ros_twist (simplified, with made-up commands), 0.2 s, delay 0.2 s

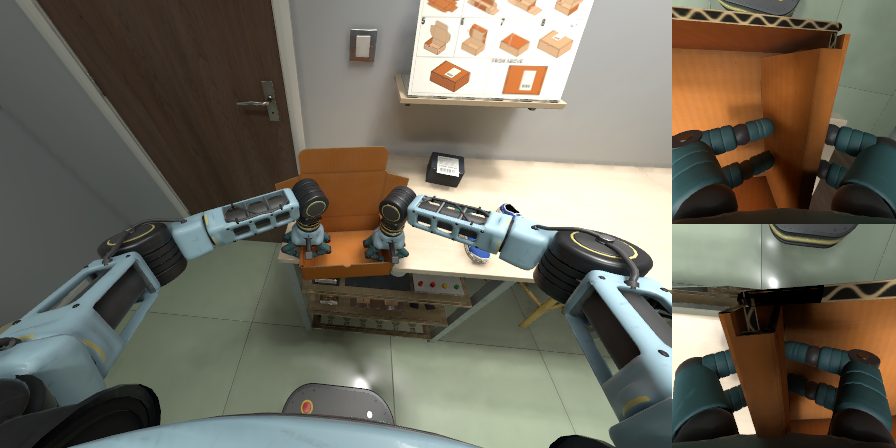R 501 -101 -6, 0 1 -100, -10 99 1, 3, tips 19 -14 107, 19 6 107, -19 8 107, -19 -11 108. L 478 125 17, -1 13 -99, -18 97 13, 20, tips 18 20 107, 19 -16 105, -19 -17 105, -19 20 107. Base. Camera 125 6 574, 65 6 -76, 9 -100 0

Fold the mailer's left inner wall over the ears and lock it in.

right_twist: {linear: {x: 0.000, y: 0.000, z: 0.000}, angular: {x: 0.00, y: 0.00, z: 0.00}}
right_gripper: {position: 0.000}
right_thumb: {thumb_x: 0.000, thumb_y: -0.002, thumb_z: 0.005}
right_index: {index_x: 0.000, index_y: 0.000, index_z: 0.000}
right_middle: {middle_x: 0.000, middle_y: 0.000, middle_z: 0.000}
right_ring: {ring_x: 0.000, ring_y: 0.000, ring_z: 0.000}
left_twist: {linear: {x: 0.000, y: 0.000, z: 0.000}, angular: {x: 0.00, y: 0.00, z: 0.00}}
left_gripper: {position: 0.017}
left_thumb: {thumb_x: 0.000, thumb_y: -0.010, thumb_z: -0.004}
left_index: {index_x: 0.000, index_y: 0.020, index_z: -0.010}
left_middle: {middle_x: 0.000, middle_y: 0.022, middle_z: -0.007}
left_ring: {ring_x: 0.000, ring_y: -0.019, ring_z: -0.011}
cmd_vel: {linear: {x: 0.000, y: 0.000}, angular: {z: 0.00}}
